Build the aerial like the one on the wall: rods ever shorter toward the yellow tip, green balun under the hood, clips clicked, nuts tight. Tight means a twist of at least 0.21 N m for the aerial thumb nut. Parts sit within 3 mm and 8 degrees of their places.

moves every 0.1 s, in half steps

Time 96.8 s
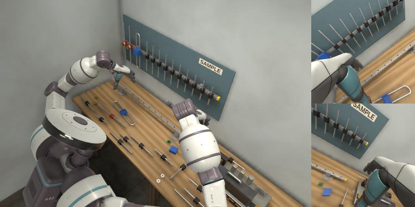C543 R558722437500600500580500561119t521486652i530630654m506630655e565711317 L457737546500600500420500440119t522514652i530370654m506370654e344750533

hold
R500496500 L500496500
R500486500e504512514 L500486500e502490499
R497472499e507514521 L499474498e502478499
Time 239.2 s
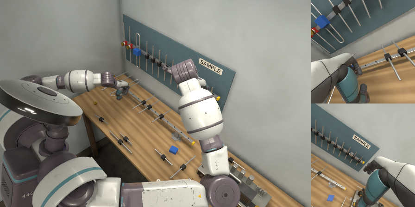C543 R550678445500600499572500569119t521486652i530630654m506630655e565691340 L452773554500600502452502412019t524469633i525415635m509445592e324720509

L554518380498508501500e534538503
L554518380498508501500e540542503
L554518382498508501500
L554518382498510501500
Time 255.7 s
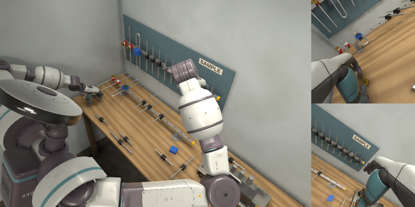C543 R550677445500600500572500569119t521486652i530630654m506630655e565691340 L395798565500600501427501431021t524471633i525413635m509446592e294683495

hold
hold
hold
L500500500
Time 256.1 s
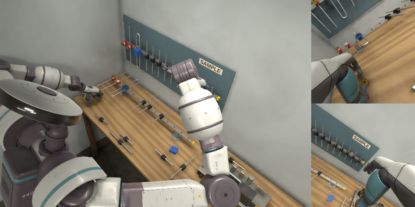C543 R550678445500600500572500569119t521486652i530630654m506630655e565691340 L395798565500600501427501431021t524471633i525413635m509446592e294683495

hold
L500502500t500499500i500501500
L500514500t500495500i501505500
L499530498
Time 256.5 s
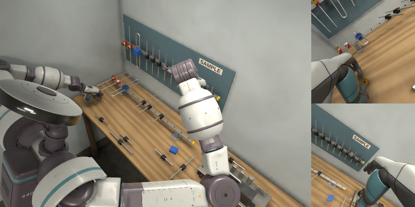C543 R550677445500600500572500569119t521486652i530630654m506630655e565691340 L395798565500600501427501431020t524470633i525414635m509446592e294684495

L499534498i501505500
L498526501t500498500i500505500
L498514501t500502500i500505500
Li500501500
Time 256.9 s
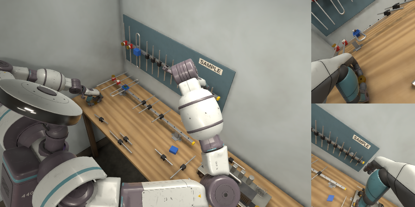C543 R550678445500600500572500569119t521486652i530630654m506630655e565691340 L395804565500600501427501431013t524466633i526421635m509446592e295686496

Lt500499499i500501499m500500499
Lt501494498i501503498m500501496
Li501505498
Lm500500496
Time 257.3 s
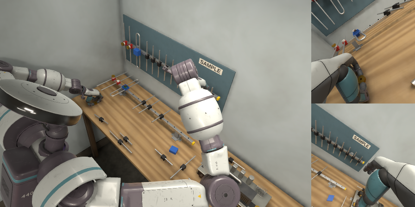C543 R550678445500600500572500569119t521486652i530630654m506630655e565691340 L395805565500600501427501431011t525465632i527422634m509447589e295686496

L502498499t500495499i501507498m500500496
L500492500m500500496
L500480500t500494498m500500496
L500462500m500500496
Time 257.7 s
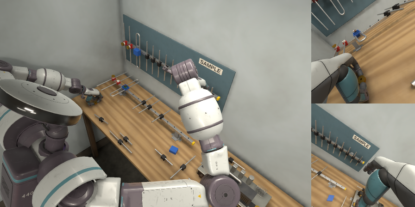C543 R550678445500600500572500569119t521486652i530630654m506630655e565691340 L395803565500600501427501431010t524465633i526422635m509446584e295685496

L502438490
L508418484m500499497
L520406502498496501500
L535406533498492501500
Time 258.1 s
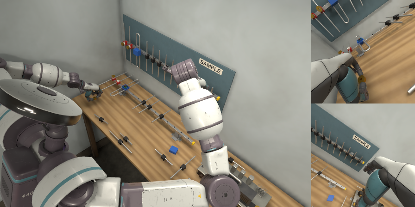C543 R550677445500600500572500569119t521486652i530630654m506630655e565691340 L397787563500600501428501430010t524464633i526422635m509445580e292678493

L556426566498488501500m500499498
L573454586500486500500
L582474598500484500500
L584482601500482500500
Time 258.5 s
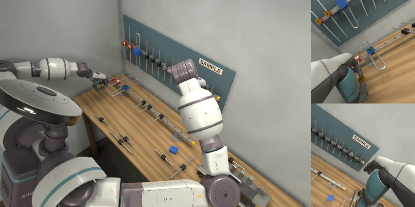C543 R550678445500600500572500569119t521486652i530630654m506630655e565691340 L411775580500600500435500424011t524464633i526422635m509444578e300692500

L583484600502482499500e588598550
L582484596503484501500e598582548
L575488590503486501500
L566494579503488501500
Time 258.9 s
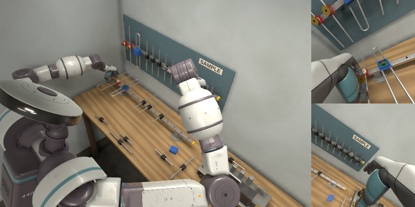C543 R550677445500600500572500569119t521486652i530630654m506630655e565691341 L428772600500600499444499417011t524464633i526422635m509444578e321710510

L547514554
L529526533504496500500
L511524517
L502510506
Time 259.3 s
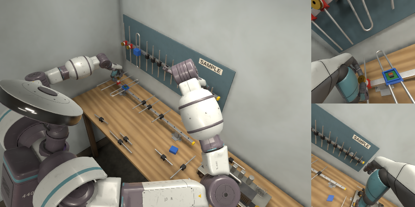C543 R550678445500600499572500569119t521486652i530630654m506630655e565691340 L435775608500600500447499415011t524464633i526422635m509444578e332716513

hold
hold
hold
L500504500504500498500
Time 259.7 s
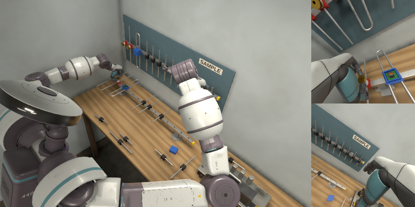C543 R550678445500600500572500569119t521486652i530630654m506630655e565691340 L435775608500600500447500415011t524464633i526422635m509444578e332716513

L497506499506500498500
L497506497
L497504499
L500508500
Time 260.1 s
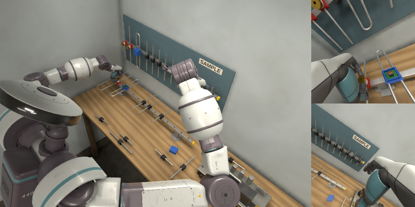C543 R550677445500600500572500569119t521486652i530630654m506630655e565691340 L435777608501600503447503415011t524464633i526422635m509444578e330717512

L501510502
L500512500
L500512500
L500500500
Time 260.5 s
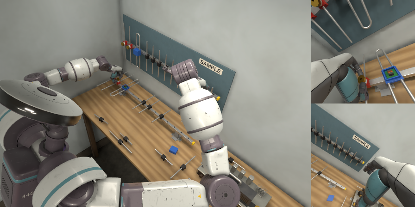C543 R550677445500600500572500569119t521486652i530630654m506630655e565691340 L435778608501600503447503415011t524464633i526422635m509444578e330717512

L500498500
hold
hold
hold
hold
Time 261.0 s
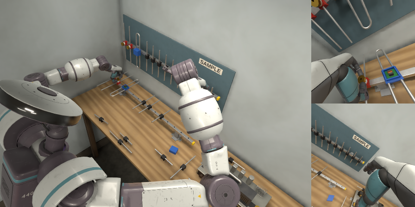C543 R550678445500600500572500569119t521486652i530630654m506630655e565691340 L435778608501600503447503415011t524464633i526422635m509444578e330717512

L502500504498500501500t501497499i501505498
L504500505496500502500t500499500i500501500
L508500508t499500500i500499500
L507502512t500500499
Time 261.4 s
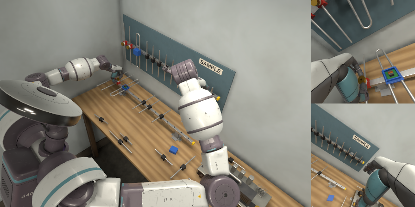C543 R550677445500600500572500569119t521486652i530630654m506630655e565691341 L435778608500600501447501415012t524466634i526422635m509444578e332717513

L503502516t500500499i500498500
L499502522t500500499
L498502531t499501498i500496500
L498504538
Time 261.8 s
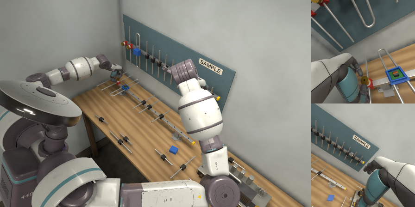C543 R549677444500600500572500569119t521486652i530630654m506630655e565691341 L433778612500600501447501415019t524471634i526419635m509444578e333718513

L493504529t499499497
L485502506t501498498
L473498468t501499498
L471496441t501499500i499499500m500501502
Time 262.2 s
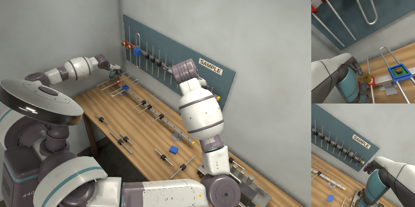C543 R550678445500600499572500569119t521486652i530630654m506630655e565691340 L430778611500600501447501415018t524469631i526417635m509445578e331717513

L492496456t500499501m500501507
L522500484m500501510
L538504493
L538504482m500500504
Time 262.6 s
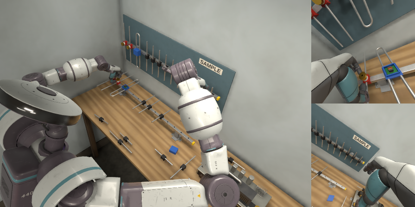C543 R550678445500600499572500569119t521486652i530630654m506630655e565691341 L433778606500600501448501415018t524468633i525413636m509446588e328717512

L524502470
L511498465i501504498
L511498476i501505498
L520500496
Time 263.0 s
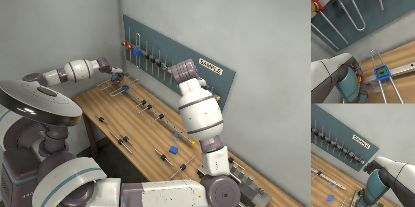C543 R550677445500600500572500569119t521486652i530630654m506630655e565691340 L437778601500600501447501415017t524468633i526416635m509446589e328717511

L531502533e545512514
L529504559i499499501m500500502e560514518
L508502544m500500503
L478500516
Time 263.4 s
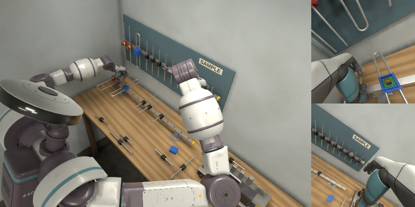C543 R550678445500600499572500569119t521486652i530630654m506630655e565691340 L441779609500600500447500415017t526469633i526417635m509446591e337720514

L463496509i500499500
L460498519t497499500
L473500533
L483502542t494496498
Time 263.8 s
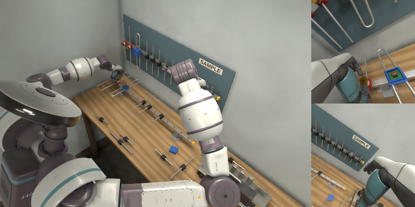C543 R549677444500600500572500569119t521486652i530630654m506630655e565691340 L435778610500600502448501415021t527472636i526416635m509446592e334719513

L488502533t494494497
L484502509t498495497
L473500468t500497499
L470494439t502500500m500500501
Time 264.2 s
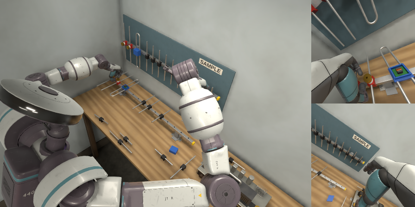C543 R550678445500600499572500569119t521486652i530630654m506630655e565691341 L430779611500600501447501415014t522466632i526416635m509446592e331717513

L491494454t502502501
L520500485t502502501
L538506493
L538504482
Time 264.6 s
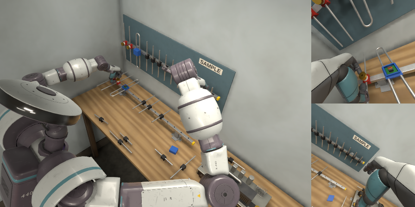C543 R550678446500600499572500569119t521486652i530630654m506630655e565691340 L433778606500600501448501415018t524468633i525413636m509446593e328717511

L524502470i500504499
L511498465i501504499e491492499
L511496476i501505499
L521498498
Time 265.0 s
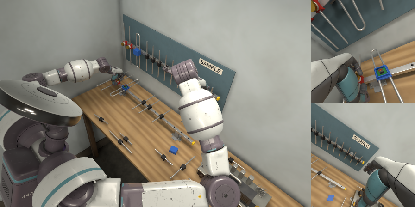C543 R550677444500600500572500569119t521486652i530630654m506630655e565691340 L437778601500600501447501415016t524468633i526417635m509446593e328717512

L531502533
L531504559i500499500
L506502545
L478500516
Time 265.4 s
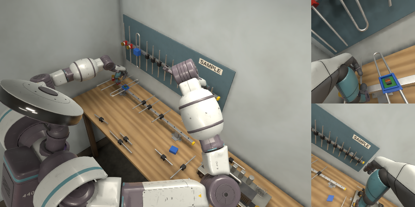C543 R550678445500600499572500569119t521486652i530630654m506630655e565691340 L441779609500600500447500415017t526468634i526417635m509446593e337720514

L463496509
L460498519
L473500533t494498499
L485502541
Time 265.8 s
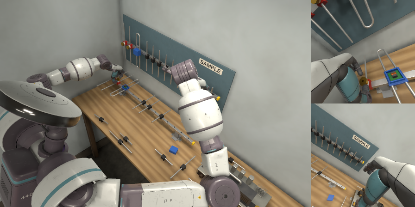C543 R549677444500600500572500569119t521486652i530630654m506630655e565691340 L435778610500600501448501415021t529473636i526416635m509446593e334719513

L497504534t492493496
Lt497493496
L505502502t500495497
Lt502496498
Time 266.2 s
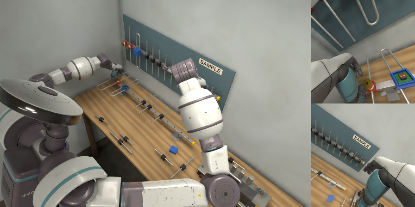C543 R550678445500600499572500569119t521486652i530630654m506630655e565691341 L434779615500600501447501415015t519467632i526416635m509446593e336719514

L501496497t504497499
L497498499
L487498499t505499500
L478498483t505500500
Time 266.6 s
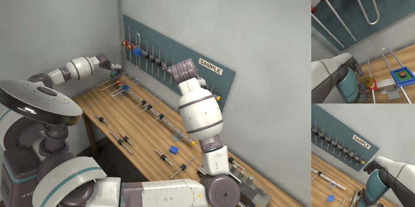C543 R550678445500600500572500569119t521486652i530630654m506630655e565691340 L432779615500600501447501415013t523465632i526416635m509446593e335719513

L469498452t504501501
L479498444t501502501
L506498467t499502501e486488497
L530502489t499502501
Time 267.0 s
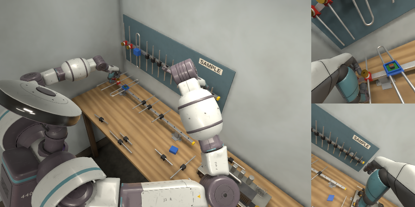C543 R549677445500600500572500569119t521486652i530630654m506630655e565691340 L430778607500600502448502415017t525467633i525414636m509446593e327716511

L538504488
L531504476
L518500466
L511498469i500504499
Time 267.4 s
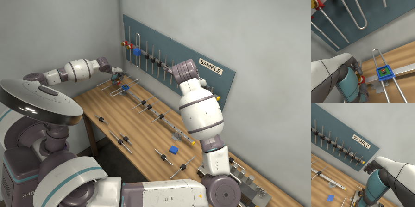C543 R550678445500600499572500569119t521486652i530630654m506630655e565691340 L436779602500600501447501415017t525468633i526414636m509446593e329717512

L515498483i500505499
L524500511
L533504547i500501500
L521504556i500498500
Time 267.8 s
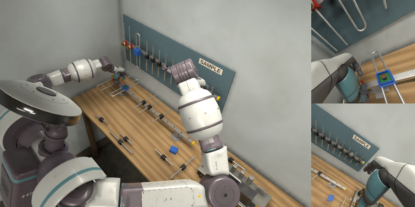C543 R550677445500600500572500569119t521486652i530630654m506630655e565691340 L441779607500600501447501415016t525468633i526418635m509446593e334719513

L493502531
L470496511
L462496512t498499500
L467498525t496499499
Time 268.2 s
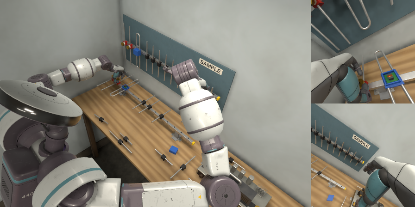C543 R550677444500600500572500569119t521486652i530630654m506630655e565691340 L438778609500600501447501415019t529470635i526416635m509446593e335719513

L477502538t494497498
L484504539t492495497
L484504529t494492495
L480504493t498494497
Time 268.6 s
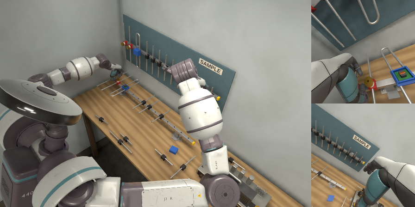C543 R549678445500600500572500569119t521486652i530630654m506630655e565691340 L433779615500600501447501415017t522468633i526416635m509446593e335719513

L470496454t501499499e442474485
L477492440t503501501
L503496466
L530502489t502501501
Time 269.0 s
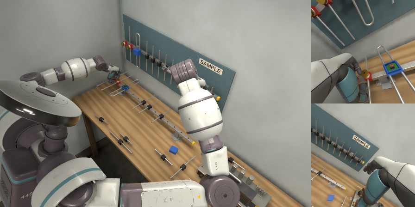C543 R549677444501600500572500569119t521486652i530630654m506630655e565691341 L430778607500600502448502415017t524467633i525413636m509446593e326716511

L539506490
L532506478i500504499
L518500466i501504499
L510496468
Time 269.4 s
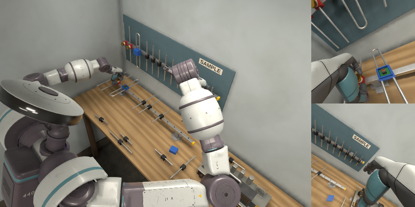C543 R550678445500600499572500569119t521486652i530630654m506630655e565691341 L436779602500600501447501415017t524467633i525414636m509446593e329717512

L514498481i501504499
L524502510i500504499
L533504547i499500500
L522504558
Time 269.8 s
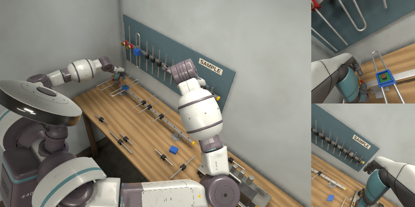C543 R550677445500600500572500569119t521486652i530630654m506630655e565691341 L441779607500600501447501415015t524467633i526417635m509446593e334720513

L494502533
L470498511t500501500i500499500
L459496511t498500500
L464498524t495499500
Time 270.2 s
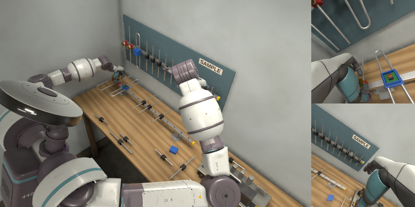C543 R550677444500600500572500569119t521486652i530630654m506630655e565691340 L437779609500600501447501415019t529471635i526416635m509446593e335720513

L479500537t493498499
L484502539t492495497
L486504528t495493496
L485504500e484488498
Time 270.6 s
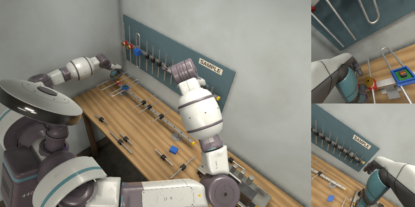C543 R550678446500600499572500569119t521486652i530630654m506630655e565691341 L432780615500600501447501415016t521467633i526416635m509446593e335720513

L487496473t502499500
L492492464t503501501
hold
L500504496
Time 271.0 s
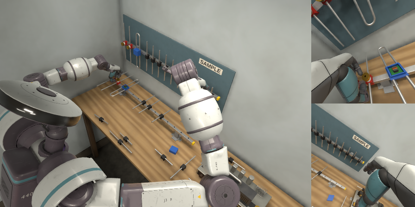C543 R549677444500600500572500569119t521486652i530630654m506630655e565691340 L431778610500600502447502415016t524467633i526416635m509446593e330717512

hold
hold
hold
hold
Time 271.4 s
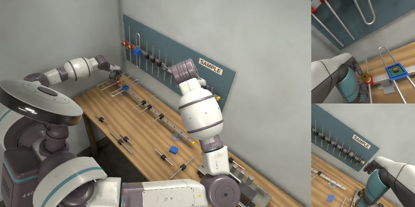C543 R550678445500600500572500569119t521486652i530630654m506630655e565691341 L431779610500600501447501415016t524467633i526416635m509446593e330717512

L497496499
L497498499
hold
L500500500
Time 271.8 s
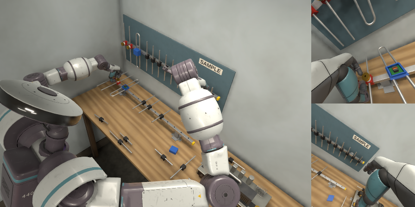C543 R550678445500600500572500569119t521486652i530630654m506630655e565691341 L431779610500600501447501415016t524467633i526416635m509446593e330717512

hold
hold
L491500489
L481500475
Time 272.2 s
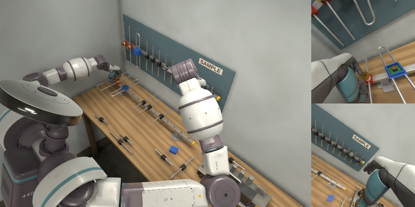C543 R550678445500600500572500569119t521486652i530630654m506630655e565691340 L430778609500600501447501415016t524467633i526416635m509446593e329717512

L493500479
L518500492498500501500
L534502492i500501500
L539502484
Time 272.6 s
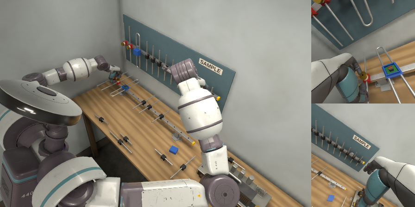C543 R550678445500600500572500569119t521486652i530630654m506630655e565691341 L432778606500600501448500415018t524467633i525413636m509446593e328717512

L527502471
L513500464i501504499
L511498474i501505499
L520500490i501506499
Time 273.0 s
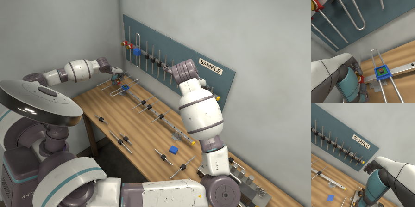C543 R550677445500600500572500569119t521486652i530630654m506630655e565691340 L437778601499600501447500415016t524468633i526416635m509446593e329717512

L530502524i500505499
L533502558i499500500
L512502549i499498500
L483500520
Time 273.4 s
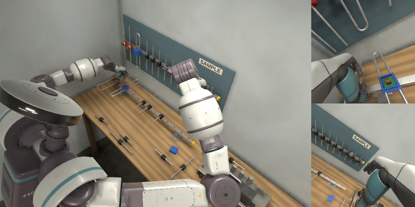C543 R550678445500600499572500569119t521486652i530630654m506630655e565691340 L441779609499600500447500415017t526468633i526417635m509446593e338721514

L464496508i500499500e477484497
L461498516
L469500530t495499499
L480504541t493497498
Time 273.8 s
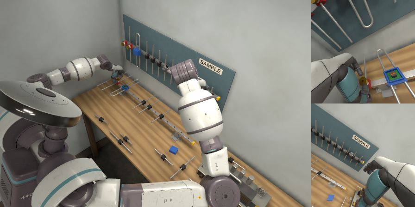C543 R549677444500600500572500569119t521486652i530630654m506630655e565691340 L435778610499600501448500415021t528472636i526416635m509446593e334719513

L485502537
L485502517t497495496
L475500476t500497498
L469496441t502500500
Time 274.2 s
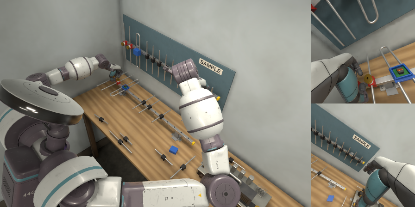C543 R550678446500600499572500569119t521486652i530630654m506630655e565691341 L430779611499600501447500415015t522466632i526416635m509446593e332718513

L487494449
L517498478t502501501
L534504494
L539504486
